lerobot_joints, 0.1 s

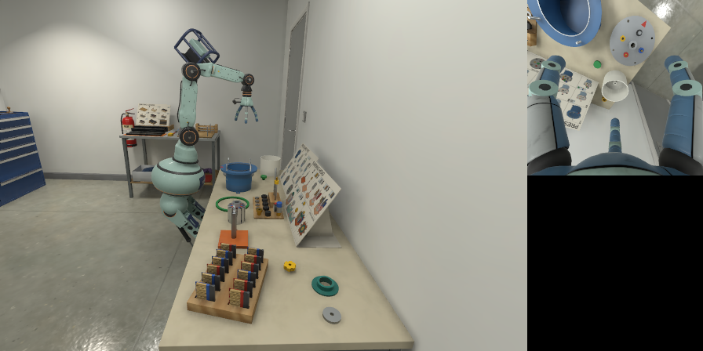R joints -20 -10 102 -3 79 -70, 328 108 406, 0 0 -100, 0 100 0, 142, tips 0 -82 147, 71 41 147, -71 41 147. Torso joints 247. Base. Camera 366 -1616 612, 5 94 -33, 100 -4 5
{"j1.pos": -19.8, "j2.pos": -10.0, "j3.pos": 102.1, "j4.pos": -3.2, "j5.pos": 79.2, "j6.pos": -69.8, "grip.pos": 100, "thumb_x.pos": 0.0, "thumb_y.pos": -81.8, "thumb_z.pos": 146.7, "index_x.pos": 70.7, "index_y.pos": 40.8, "index_z.pos": 146.7, "middle_x.pos": -70.7, "middle_y.pos": 40.7, "middle_z.pos": 146.7, "t1.pos": 247.1, "forward.pos": 0.0, "left.pos": 0.0, "turn_left.pos": 0.0}

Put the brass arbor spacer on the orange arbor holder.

{"j1.pos": -19.8, "j2.pos": -10.0, "j3.pos": 102.2, "j4.pos": -3.1, "j5.pos": 79.2, "j6.pos": -69.8, "grip.pos": 100, "thumb_x.pos": 0.0, "thumb_y.pos": -81.8, "thumb_z.pos": 146.7, "index_x.pos": 70.7, "index_y.pos": 40.8, "index_z.pos": 146.8, "middle_x.pos": -70.7, "middle_y.pos": 40.7, "middle_z.pos": 146.8, "t1.pos": 247.1, "forward.pos": 3.5, "left.pos": 8.0, "turn_left.pos": 0.1}
